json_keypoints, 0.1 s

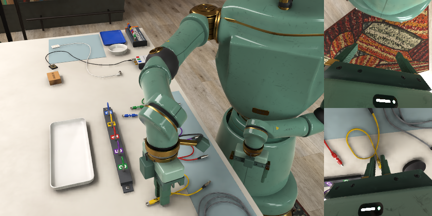R 738 -148 814, 7 3 -100, 68 73 7, 16. L 285 5 493, 0 0 -100, 0 100 0, 110. Camera 1157 27 1379, -75 -32 -58, -39 92 0
{"right": {"points": [730.0, -151.6, 933.3, 726.2, -161.2, 812.4, 750.4, -135.0, 814.9]}, "left": {"points": [285.7, 4.8, 612.6, 285.3, 69.9, 492.6, 285.3, -60.1, 492.5]}}

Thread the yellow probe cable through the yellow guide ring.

{"right": {"points": [723.7, -145.5, 933.5, 719.8, -155.1, 812.6, 744.0, -129.0, 815.1]}}
